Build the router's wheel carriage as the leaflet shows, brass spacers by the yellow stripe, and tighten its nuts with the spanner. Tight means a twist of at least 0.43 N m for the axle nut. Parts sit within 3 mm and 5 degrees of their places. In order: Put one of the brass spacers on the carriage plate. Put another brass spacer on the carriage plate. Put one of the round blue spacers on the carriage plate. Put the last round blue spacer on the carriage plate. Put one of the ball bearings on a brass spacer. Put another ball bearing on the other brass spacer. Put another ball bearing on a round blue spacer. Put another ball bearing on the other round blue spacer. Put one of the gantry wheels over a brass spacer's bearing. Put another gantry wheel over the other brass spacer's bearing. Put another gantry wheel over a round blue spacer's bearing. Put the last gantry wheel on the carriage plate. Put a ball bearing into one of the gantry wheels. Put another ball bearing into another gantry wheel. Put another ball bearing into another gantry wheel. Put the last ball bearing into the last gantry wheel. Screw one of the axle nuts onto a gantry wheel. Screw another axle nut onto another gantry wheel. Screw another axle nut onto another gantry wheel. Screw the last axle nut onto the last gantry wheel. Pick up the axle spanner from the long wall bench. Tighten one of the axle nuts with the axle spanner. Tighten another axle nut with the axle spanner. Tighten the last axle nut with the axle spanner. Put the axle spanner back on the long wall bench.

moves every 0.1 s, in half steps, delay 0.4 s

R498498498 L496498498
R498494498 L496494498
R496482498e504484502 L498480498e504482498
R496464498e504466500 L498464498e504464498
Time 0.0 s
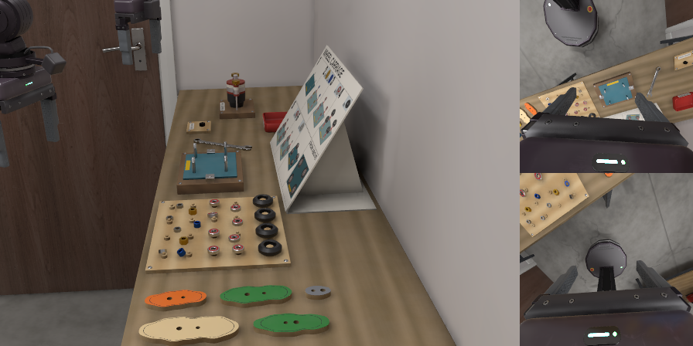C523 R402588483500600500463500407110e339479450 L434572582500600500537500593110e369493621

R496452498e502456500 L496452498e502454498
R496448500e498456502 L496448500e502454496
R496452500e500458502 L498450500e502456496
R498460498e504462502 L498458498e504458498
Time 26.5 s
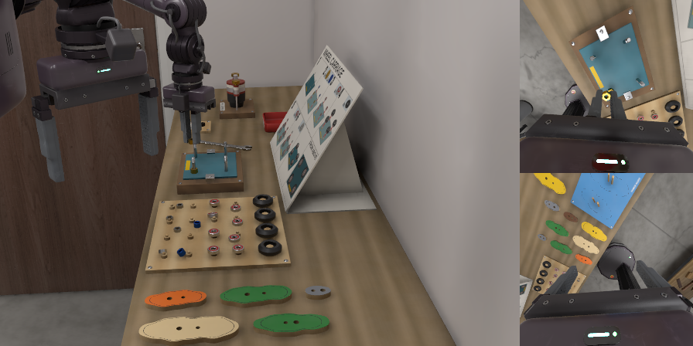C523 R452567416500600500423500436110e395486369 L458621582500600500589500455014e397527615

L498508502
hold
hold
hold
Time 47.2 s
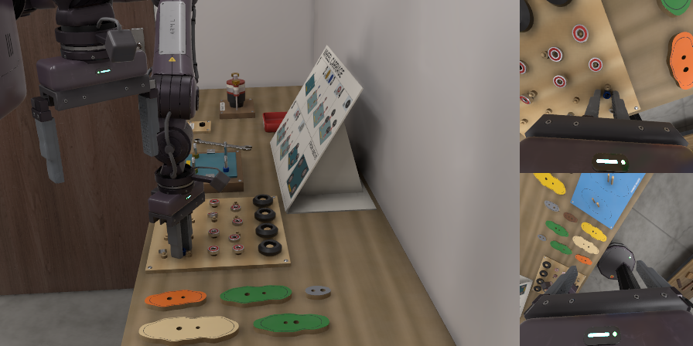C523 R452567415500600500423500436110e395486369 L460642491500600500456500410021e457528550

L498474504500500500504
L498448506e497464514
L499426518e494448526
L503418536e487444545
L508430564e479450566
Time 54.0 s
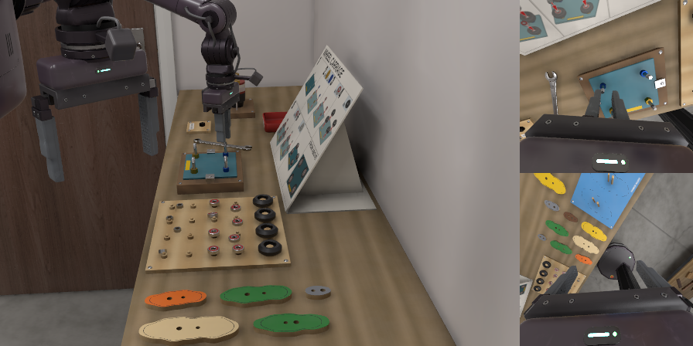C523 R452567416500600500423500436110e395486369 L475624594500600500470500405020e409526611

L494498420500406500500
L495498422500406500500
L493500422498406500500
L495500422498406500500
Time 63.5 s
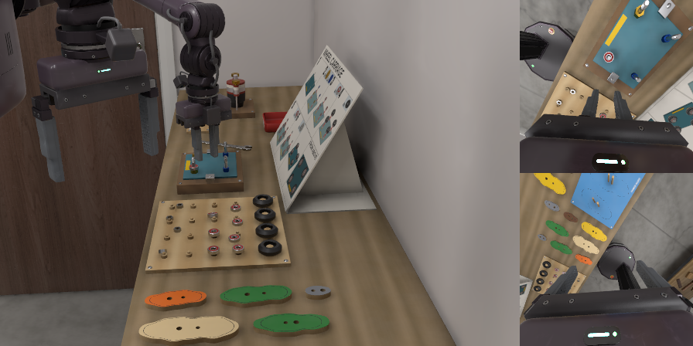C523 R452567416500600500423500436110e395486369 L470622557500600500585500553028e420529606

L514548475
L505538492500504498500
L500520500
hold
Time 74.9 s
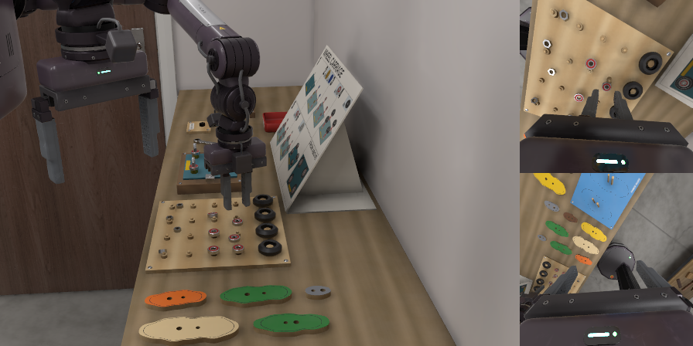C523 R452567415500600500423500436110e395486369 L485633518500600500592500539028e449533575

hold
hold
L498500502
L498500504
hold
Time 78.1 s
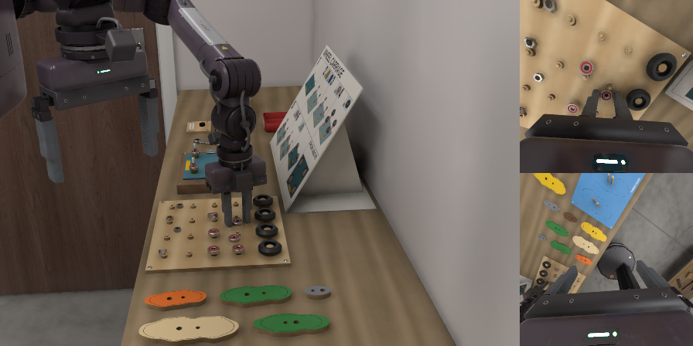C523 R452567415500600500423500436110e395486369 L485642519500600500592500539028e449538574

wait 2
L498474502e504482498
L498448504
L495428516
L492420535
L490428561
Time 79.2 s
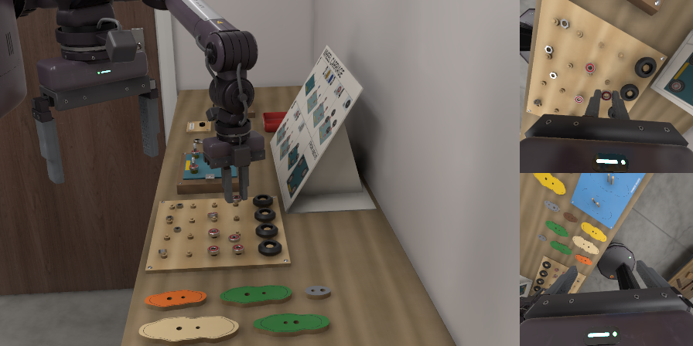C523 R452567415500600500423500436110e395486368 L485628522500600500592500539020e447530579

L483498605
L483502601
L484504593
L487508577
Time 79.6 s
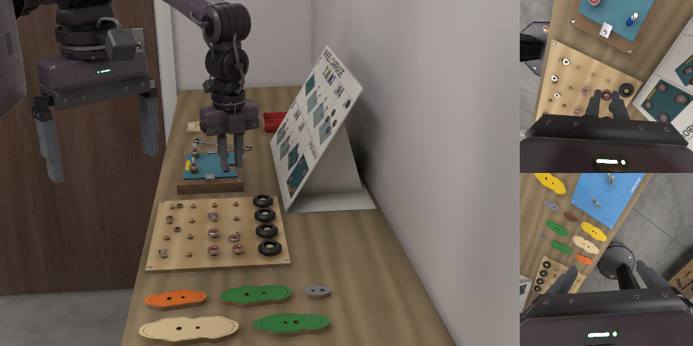C523 R452567416500600500423500436110e395486368 L482621543500600500592500539020e435526594

L490512559
L492516535
L495516514
L498510502
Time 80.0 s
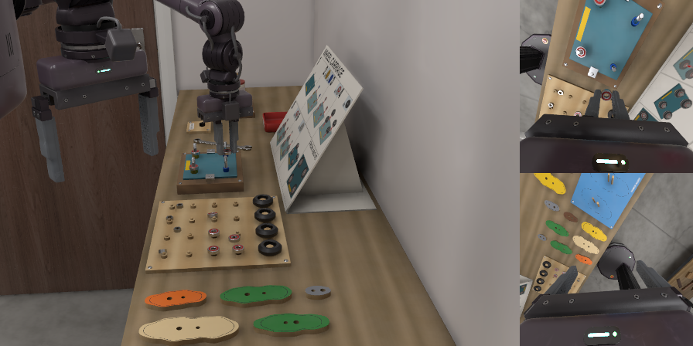C523 R452567416500600500423500436110e395486369 L479621565500600500592500539020e422526605

hold
hold
hold
hold
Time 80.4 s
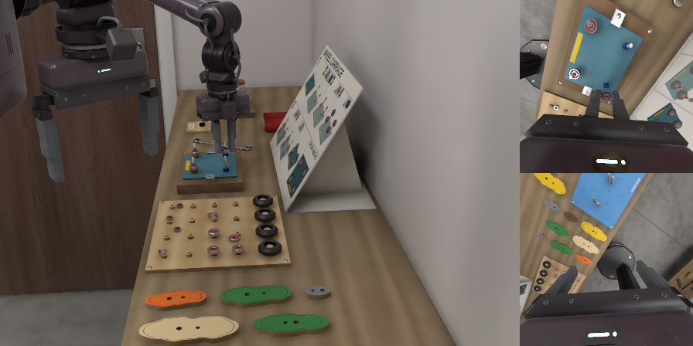C523 R452567416500600500423500436110e395486369 L477625574500600500592500539020e418528607

hold
L498498496
hold
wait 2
L498502500
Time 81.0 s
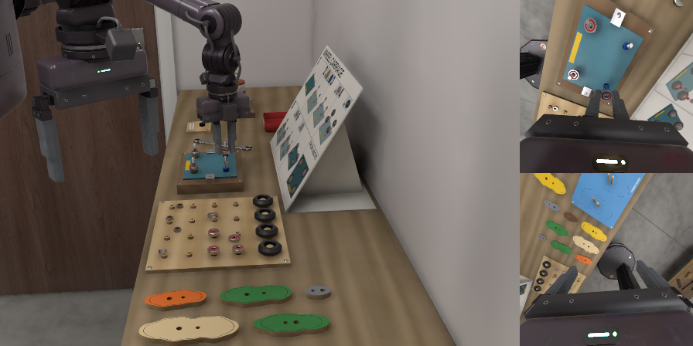C523 R452567416500600500423500436110e395486369 L477625574500600500592500539020e418528607

L498506500
L498510498
L498512498
L498516500
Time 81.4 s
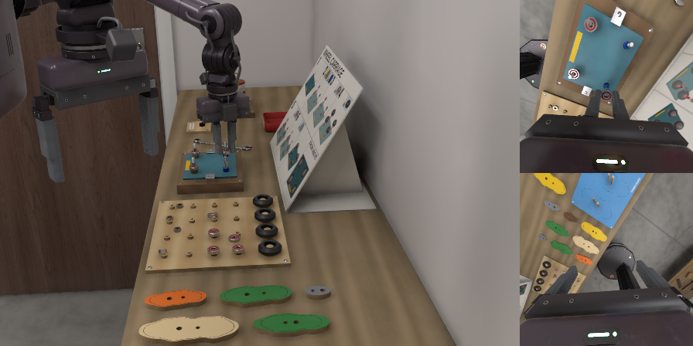C523 R452567416500600500423500436110e395486369 L477625574500600500592500539020e418528607

L498520500
L498522498e512500493
L498522498
L498516500
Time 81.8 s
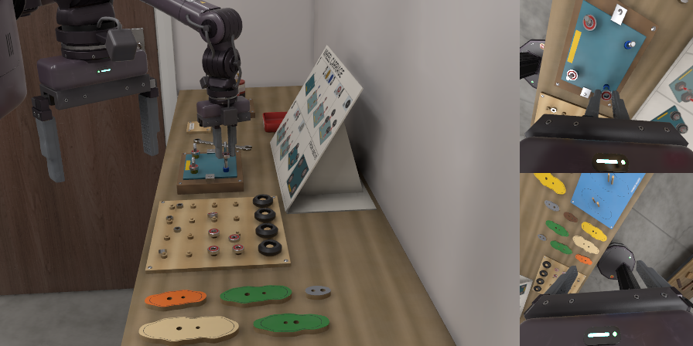C523 R452567416500600500423500436110e395486369 L477628574500600500592500539020e419528607

L498510500
hold
hold
L498498498500500500510
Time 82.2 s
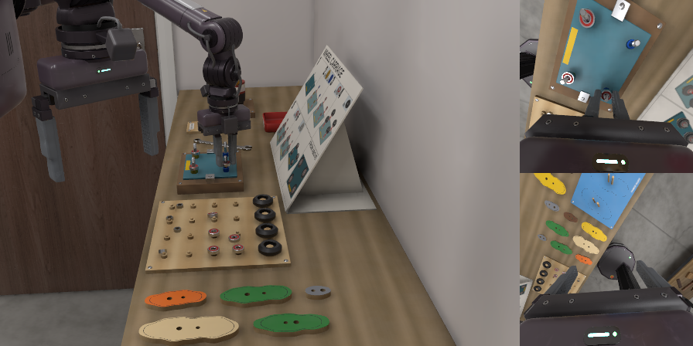C523 R452567416500600500423500436110e395486369 L477633574500600500592500539020e420529606

L498498498500500500508
hold
hold
hold
hold
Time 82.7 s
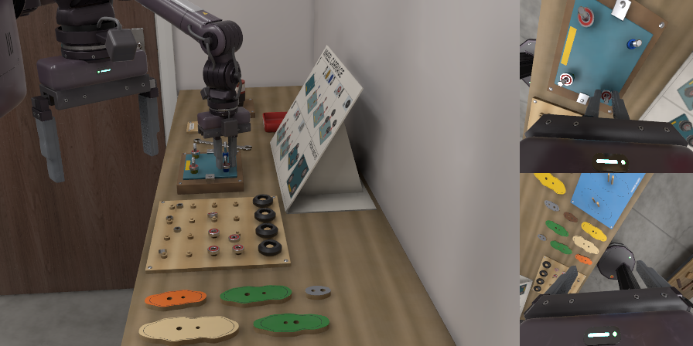C523 R452567416500600500423500436110e395486369 L477634574500600500592500539020e420530606

hold
hold
L498476500
L498454498
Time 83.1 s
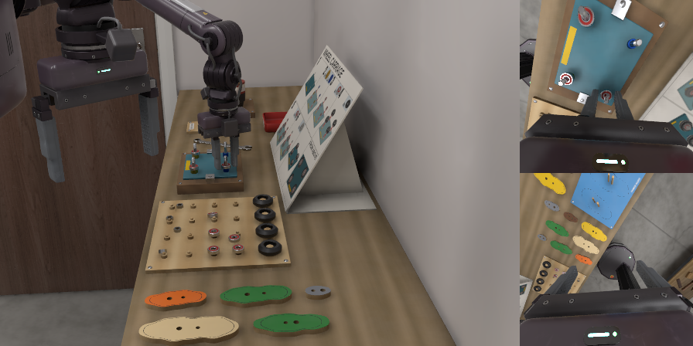C523 R452567416500600500423500436110e395486369 L477634573500600500592500539028e421530606

L497450486
L494458468500496500500
L494470438500492500500
L494482410500492500500
Re504500502 L495492394500490500500e557496462
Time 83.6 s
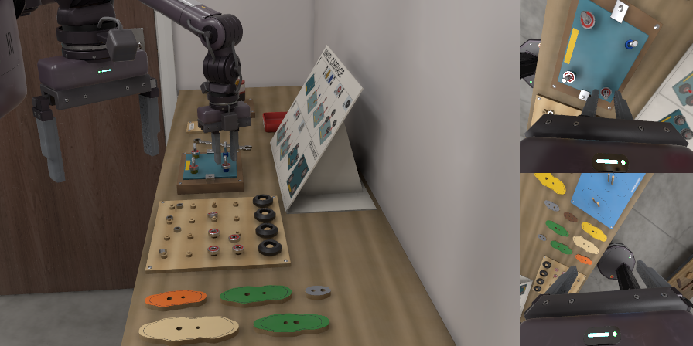C523 R452567416500600500423500436110e395486369 L478629573500600500592500539028e419528607

L492496390500488500500e561496456
L492496388500490500500e564502447
L492498388500490500500e566504441
L490500388500488500500
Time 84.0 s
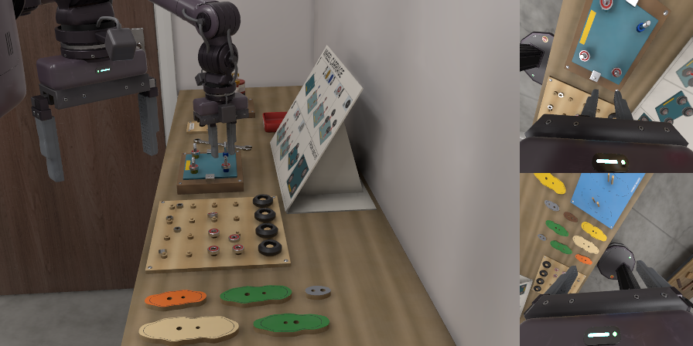C523 R452567416500600500423500436110e395486369 L477623561500600500590500543028e423527604

L490502390500488500500
L493510394498488500500
L495520402498490500500
L495536424500492500500
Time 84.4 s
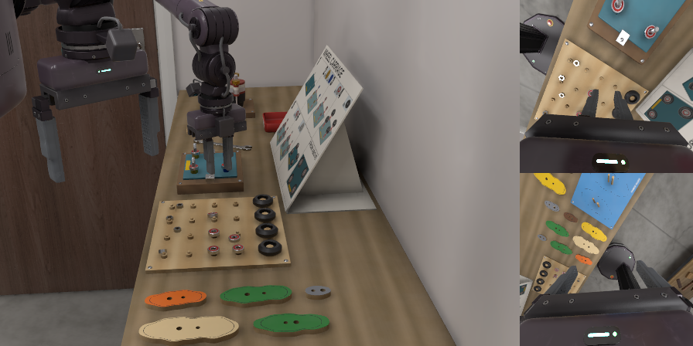C523 R452567416500600500423500436110e395486368 L476622537500600500586500551028e436527593

L494546448500492500500
L496546474e512522469
L497536492498498498500e505516484
L498520500e502508494
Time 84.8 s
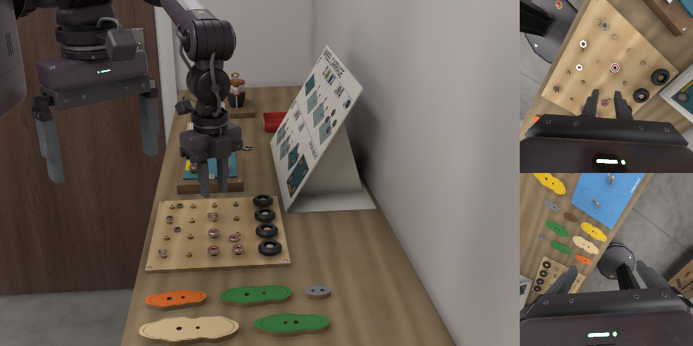C523 R452567415500600500423500436110e395486369 L475625513500600500581500558028e448531577

hold
L498498502500500500500
L498498502
L498502502
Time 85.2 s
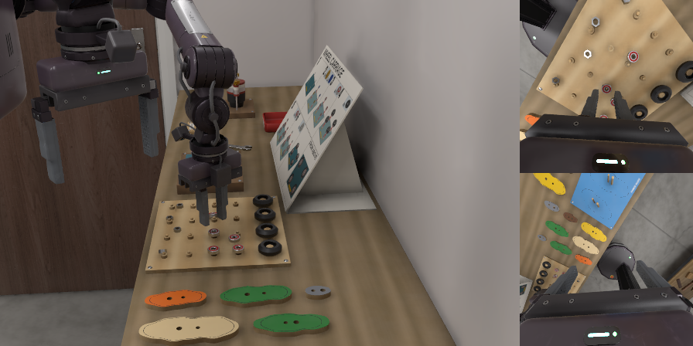C523 R452567415500600500423500436110e395486368 L474634505500600500579500561028e451536569

L498512502
L498522502
L498522502
L498518502
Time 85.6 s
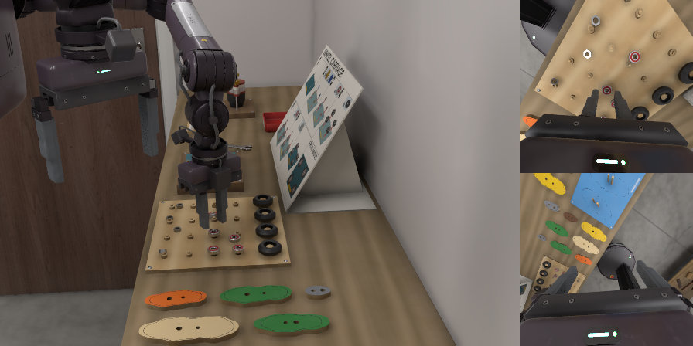C523 R452567415500600500423500436110e395486368 L474635506500600500579500561028e451536569

hold
L498502502
L498500502500500500486
hold
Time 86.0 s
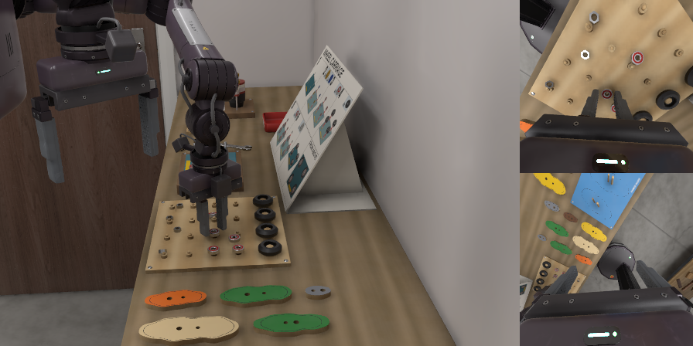C523 R452567415500600500423500436110e395486368 L474640506500600500579500561028e452538568

L496498500
hold
hold
hold
hold
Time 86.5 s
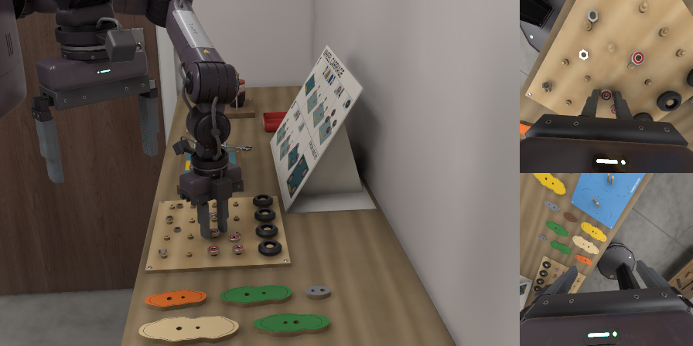C523 R452567415500600500423500436110e395486368 L474641506500600500579500561024e451539568

hold
L498500504
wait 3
L498470502
L498442506
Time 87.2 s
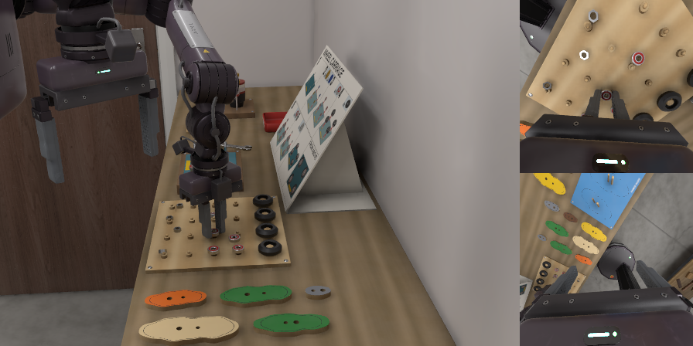C523 R452567415500600500423500436110e395486368 L474641506500600500579500561021e451539568

L500424522
L499424544e487446539
L499440574e474438558
L499460600e457458573
L500480614e445480580
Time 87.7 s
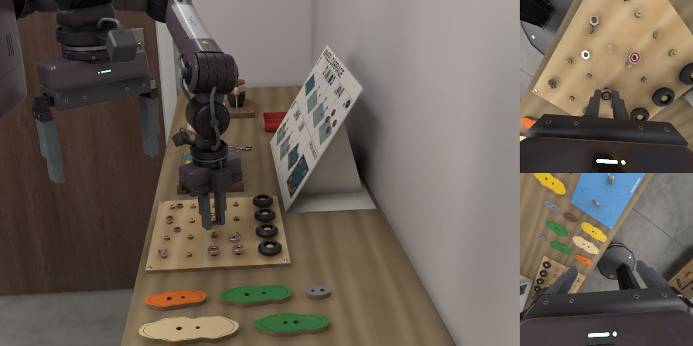C523 R452567415500600500423500436110e395486368 L474634506500600500579500561021e451536570

L501494622
L501500622
L503500622
L502498620
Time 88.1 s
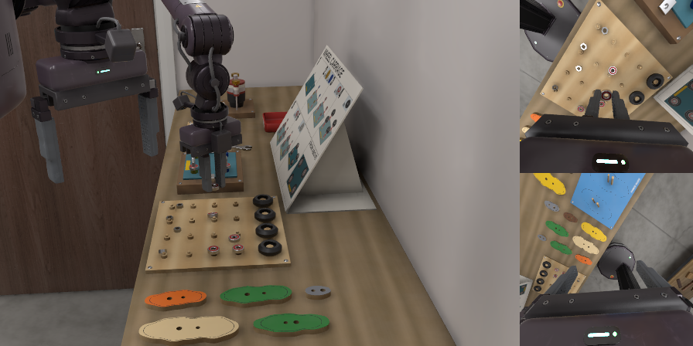C523 R452567415500600500423500436110e395486368 L474621521500600500579500561021e445525583

L500498620
L500500620
L500500620e448498528
L500500616e456496523
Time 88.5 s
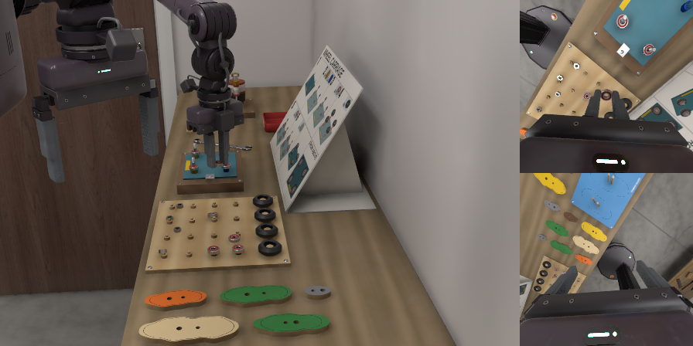C523 R452567416500600500423500436110e395486368 L475621548500600500579500561021e430525599

L502500608
L500506590
L499512568
L499516540
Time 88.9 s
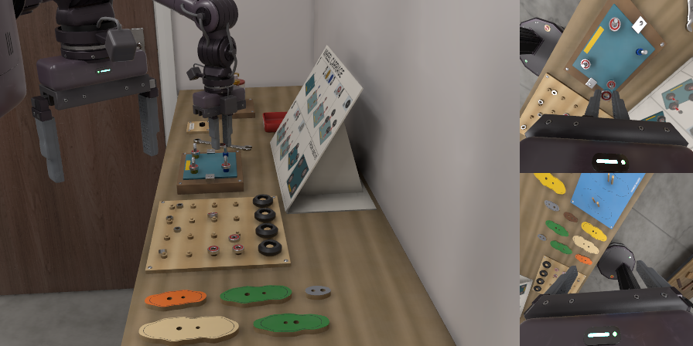C523 R452567416500600500423500436110e395486368 L475621575500600500579500561021e415525608

L499518516
L498510502
hold
L498498498
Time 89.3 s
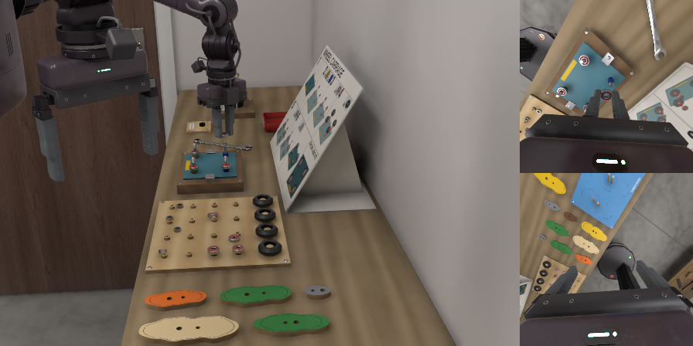C523 R452567416500600500423500436110e395486369 L476623595500600500579500561021e409526611

hold
hold
hold
L498498496
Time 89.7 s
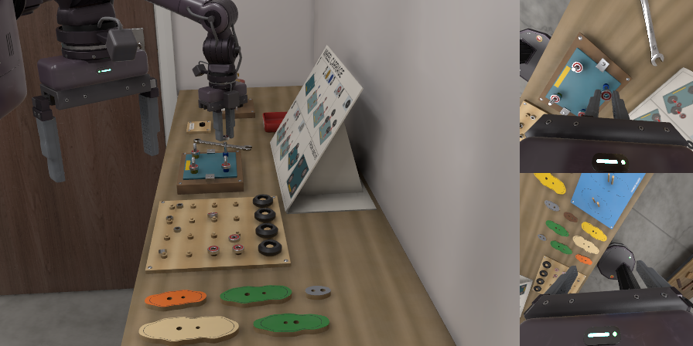C523 R452567416500600500423500436110e395486369 L476625598500600500579500561021e409527611

L498496494
hold
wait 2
L500502498
L500508498
